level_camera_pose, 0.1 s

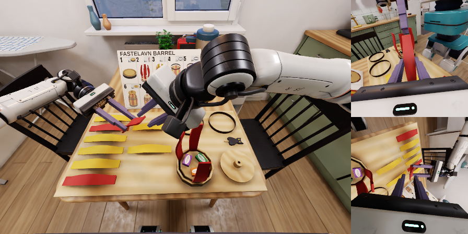R -81 284 246, -57 76 32, -66 -65 38, 30. L -166 364 292, 82 37 -44, -48 0 -88, 38. Base. Head 0 49. Camera 538, 0 75 66, 100 0 0
R480571312443576532434435538030 L458591323582537456452500412038 B500500500 E500500

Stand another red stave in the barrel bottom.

R479571312441574532435433536030 L458591323582537456452500412028 E499500
